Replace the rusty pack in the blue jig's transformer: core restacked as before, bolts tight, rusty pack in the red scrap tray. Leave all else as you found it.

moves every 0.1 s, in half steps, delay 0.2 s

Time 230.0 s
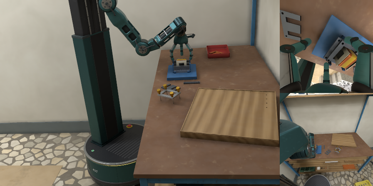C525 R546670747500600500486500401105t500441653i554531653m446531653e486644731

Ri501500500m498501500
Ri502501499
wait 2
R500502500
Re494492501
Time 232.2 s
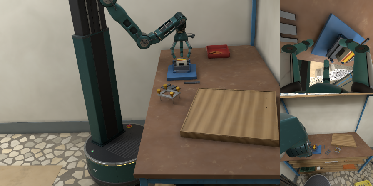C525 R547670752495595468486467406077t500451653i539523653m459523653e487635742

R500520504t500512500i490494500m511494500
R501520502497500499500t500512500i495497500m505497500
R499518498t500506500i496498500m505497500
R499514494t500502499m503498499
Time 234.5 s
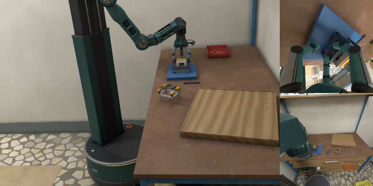C525 R545677744494591460487459410043t500470653i526515652m474515652e484637740

R505442518522508495500t500487500i512507500m488507500
R506432508520512495500t500484500i514508500m486508500
R526442480504496485500t500482500i514508500m486508500
R550464453486472476500t500482500i515509500m485509500
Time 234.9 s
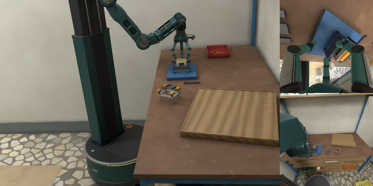C525 R546666747496596473481473406069t500457653i537522653m462522653e487636738

R567478437471452470500t500482500i516509500m484509500
R573480432464440469500i512507499m488507499
R571478435461432472500
R565474443459430476500
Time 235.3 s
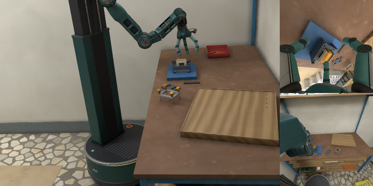C525 R560659735525588460503458409111t500436653i555532653m445532653e489634736

R558474451457430481500
R551474459457428486500
R544476467457426490500
R536478473457428495500
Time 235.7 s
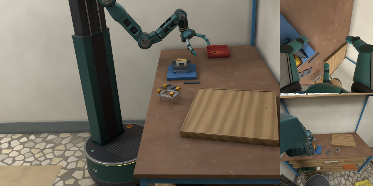C525 R574653723559570459537432437117t500434653i558534652m442534652e489634734

R527482478455428500500
R518488482456428506500
R508496485455428513500
R499502485457430517500
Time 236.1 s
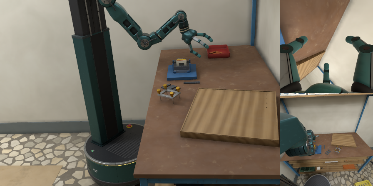C525 R580649719577559476558419488117t500434653i558534652m442534652e489635732

R487510484457430522500
R476514483460430527500
R465518479461432533500
R456520475462434537500
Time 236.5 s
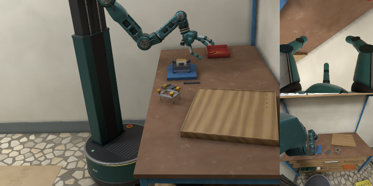C525 R578651716574567497561434544117t500434653i558534652m442534652e489635729

R447524471465436542500
R438522466467438546500
R430518459469440549500
R421514455471442555500
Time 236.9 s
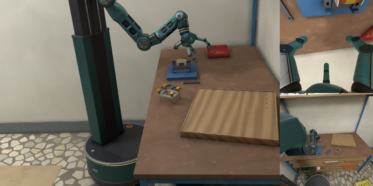C525 R566656710550587507545467583117t500434653i558534652m442534652e489634727

R418508452477446556500
R421504455480454553500
R444512468488474538500
R470522481493496521500
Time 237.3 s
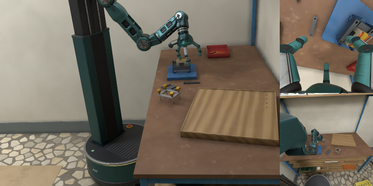C525 R548659699510599503515496599117t500434653i558534652m442534652e489634725

R489516492496504511500
R497506499
hold
hold
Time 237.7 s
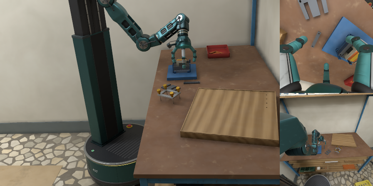C525 R544662697500600500514500599117t500434653i558534652m442534652e489634724

hold
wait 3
R498500501e496492500
Re492484502
Re489476501
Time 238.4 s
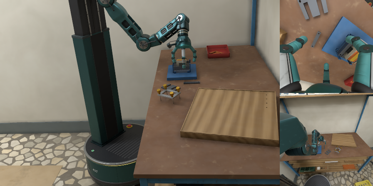C525 R544662697500600500514500599117t500434653i558534652m442534652e488634724

R500502500e487474502
Re487470502
R500502500500502500500e487470502
R500500500e487468502
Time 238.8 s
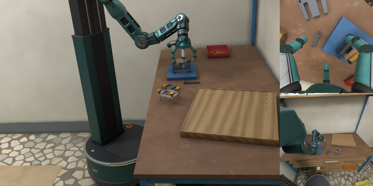C525 R544662697500600500514500599117t500434653i558534652m442534652e486628725

Re487468502
Re489470501
Re491474500
R500498500e494478501
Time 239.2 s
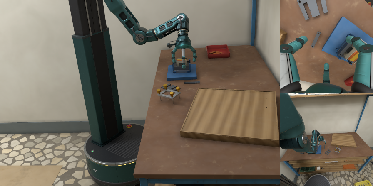C525 R544662697500600500515500599117t500434653i558534652m442534652e484621725

Re496484500
hold
hold
R496500497500498500500
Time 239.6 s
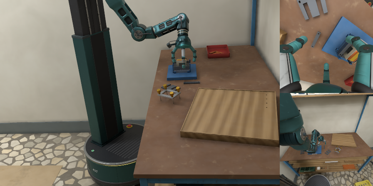C525 R544662697500600500515500599117t500434653i558534652m442534652e483618725

R487504488500490500500
R474514475502484499500
R455524460502494499500
R440530447500510500500
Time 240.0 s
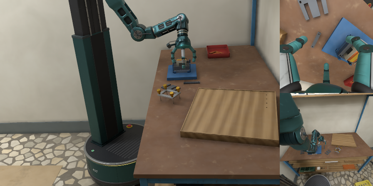C525 R542663695500600500510500600117t500434653i558534652m442534652e479620725

R432534440500522500500
R431536438500530500500
R434536439498540501500
R434536439498548501500
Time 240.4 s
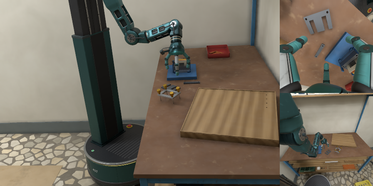C525 R529669684500600501519499598117t500434653i558534652m442534652e470624722

R436534443500550500500
R441530449500548500500
R459522463498542501500
R475514477498538501500
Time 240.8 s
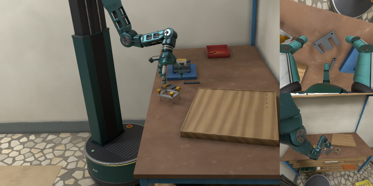C525 R515677672501600501551499586117t500434653i558534652m442534652e466624718

R490506489498536501500
R496502497501532502500
R500498500501506502500
R500498500500482500500
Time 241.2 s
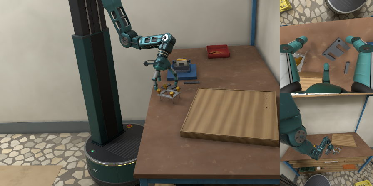C525 R510680667501600500573499568117t500434653i558534652m442534652e468623715

R500500500500498500500
R500500500500526500500
R502500499500526500500
R500500500
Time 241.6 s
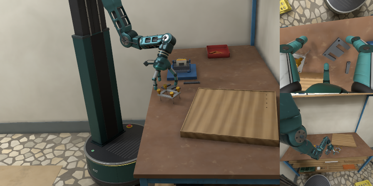C525 R510679667500600500574499567117t500434653i558534652m442534652e468623715

hold
hold
hold
hold
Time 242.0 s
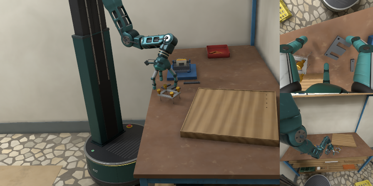C525 R510679667500600500580499560117t500434653i558534652m442534652e469623714

hold
hold
R504518500
R507534501
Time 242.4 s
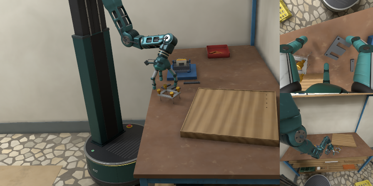C525 R510679667500600500580499560117t500434653i558534652m442534652e469623714

R504538500500498500500
R502530499
R500516500
hold
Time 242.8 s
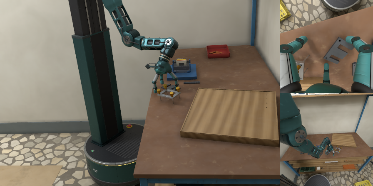C525 R511687667500600501579499561117t500434653i558534652m442534652e470622714

hold
R500502500t500504499i497498500m503498500
R500504500t500510499i492496500m508495500
Rt500512500i489494500m511494500
Ri489494500m511494500
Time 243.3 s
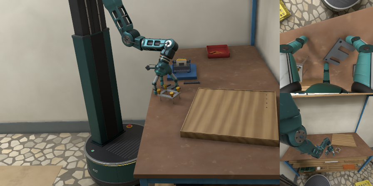C525 R511687667500600501579499561113t500436652i557533652m443533652e470622714

Ri501500500m500500501
Rt500503500
Rt500504500
Rt500506500
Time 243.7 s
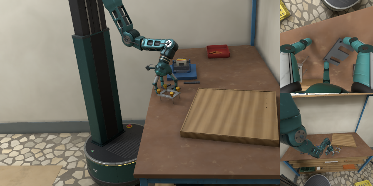C525 R511687667501600501579499561099t500446653i553530652m448530652e470622714

Rt500508500m499500500
Rt500499500i498499501m501500500
Rt500503499i490495501m508496500
hold
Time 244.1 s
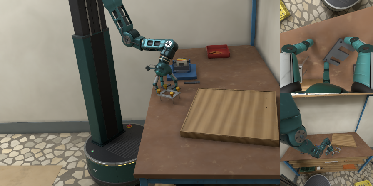C525 R511687667500600501579499561098t500453653i554531652m446531653e470622714

Rt500505499i490494500m509495500
hold
hold
Rt500504500i490494500m510494500
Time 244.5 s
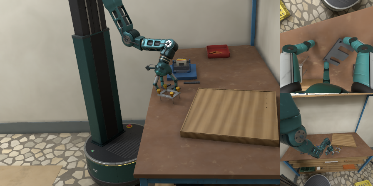C525 R511687667501600501579499561091t500456652i551529652m449530653e470622714

Rt500505500i489493500m511494500
Rt500506499i488493499m511494499
Ri486492499m512493499
Rt500504499i485491499m513492499
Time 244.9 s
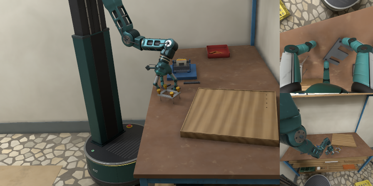C525 R511687667501600501579499561084t500462651i549528652m451528652e470622714

Ri484491499m515492499
Rt500503500i483490499m516491499
Rt500503499i481489498m517490498
Rt500503499i480489498m518489498
Rt500503499i479488497m520489497
Rt500503499i478487497m521488497
Rt500503500i476486497m522487497
Rt500503499i475486496m523487496
R499500498t500503499i474485496m525486496
R499494498t500503499i473484495m526485495
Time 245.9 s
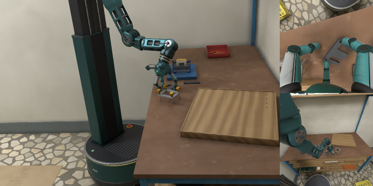C525 R511687667501600501579499561078t500471649i549528652m451528652e470622714

R499484498t500503499i472484495m527484495
R500474500t500503499i471483494m528484494
R498472501t500503499i469482494m529483494
R500476500i468482493m531482493
R500484500t500502499i467481492m532482493
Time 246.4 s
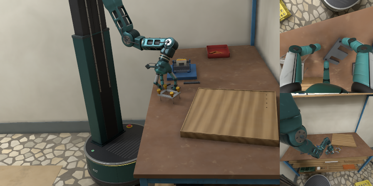C525 R511684667500600500579500561075t500475648i549528652m451528652e469622714

R502494499500500500500t500503499i466480492m533481492
Ri465480491m534480492
Rt500503499i464479490m535480491
Ri463478490m536479490
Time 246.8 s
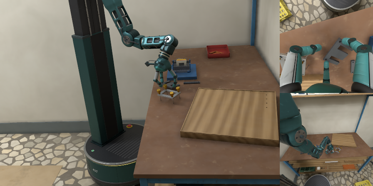C525 R511681667500600500579500561073t500478647i549528653m451528652e470622714

Rt500503499i462478489m537478490
Ri461477488m538478489
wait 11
R513490513500488500500
R528482529502476499500
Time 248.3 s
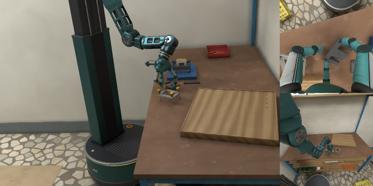C525 R511681667500600500579500561071t500481645i549528653m451528652e470622714

R538478539501468497500
R541478542501466497500
R544476543502464499500
R543476541504464498500
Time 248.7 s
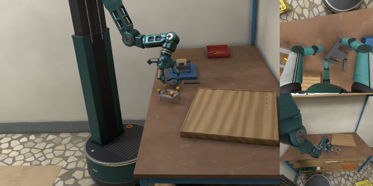C525 R517678673500600500567500574071t500481645i549528653m451528652e471623718

R541476542504464498500
R541476542502464499500
R543476541502464499500
R543476541503464496500
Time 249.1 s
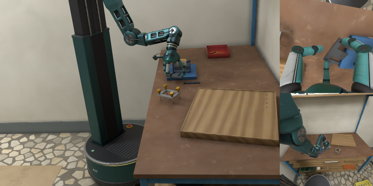C525 R526673682500600502545498590071t500481645i549528653m451528652e473622721

R541478542503464496500
R540482540504466498500
R531494531502474499500
R520508521502484499500
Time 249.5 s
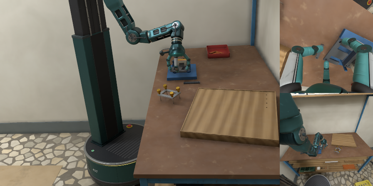C525 R536669691500600503519497598071t500481645i549528653m451528652e476621724

R508510516
R504504513502498499500
R502500513
R499498512
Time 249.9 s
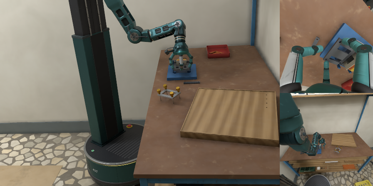C525 R540670696500600504509496600071t500481645i549528653m451528652e477621725

R500498509
R502498508
hold
hold
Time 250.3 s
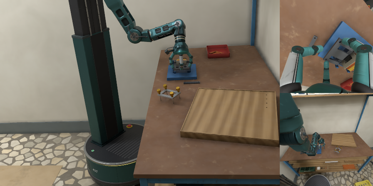C525 R540670698500600504509496600071t500481645i549528653m451528652e477621726

R502498499
R506498499
hold
R503500501
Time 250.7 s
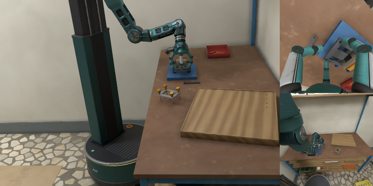C525 R540670699500600504509496600071t500481645i549528653m451528652e477621726

R498500505500506500500
R496500509500512500500
R496500509
R498500510
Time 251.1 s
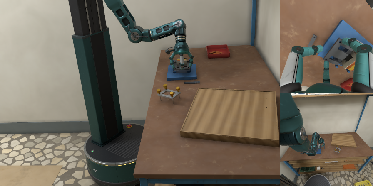C525 R540670699500600504511496599071t500481645i549528653m451528652e478621726

R500500509502502499500
R499500507
hold
R499498503
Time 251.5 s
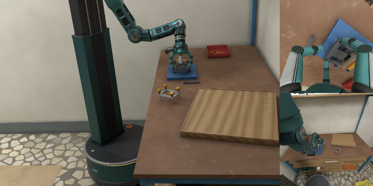C525 R540671701501600504514496599071t500481645i549528653m451528652e477621727

hold
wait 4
R499498503
R501498506
R500498509
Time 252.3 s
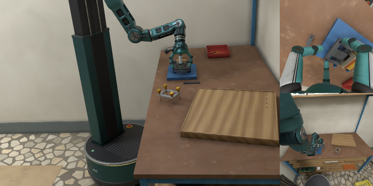C525 R540671702501600504514496599071t500481645i549528653m451528652e477621727

R501498511
R501498511
R501498511
R502498513
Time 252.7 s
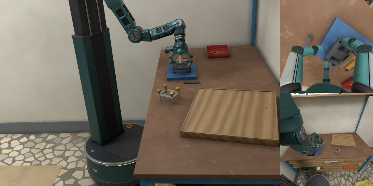C525 R540671704501600504514496599071t500481645i549528653m451528652e477621728

R502498513
R502498513
R501498511
R501498511
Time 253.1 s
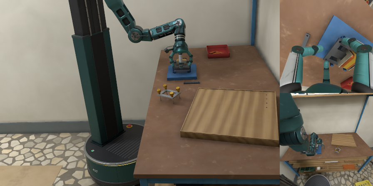C525 R541671706501600504514496599071t500481645i549528653m451528652e477621729

hold
hold
hold
hold
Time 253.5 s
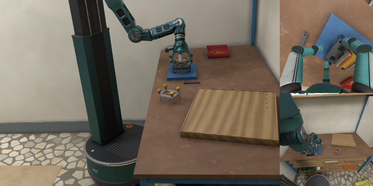C525 R541671708501600504514496599071t500481645i549528653m451528652e477621729

hold
R501498502
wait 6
Rt500477507i485491499m514492499
Rt500474507i507504500m493504500
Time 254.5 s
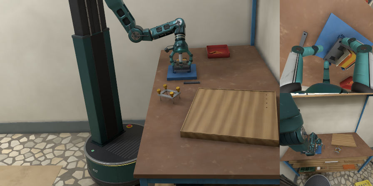C525 R541671708501600504514496599071t500481645i549528653m451528652e478621729

Rt500474506i510506500m490506500
Rt500475501i513507499m488507499
Ri507504499m494504499
Rt500488499i503501499m498501499
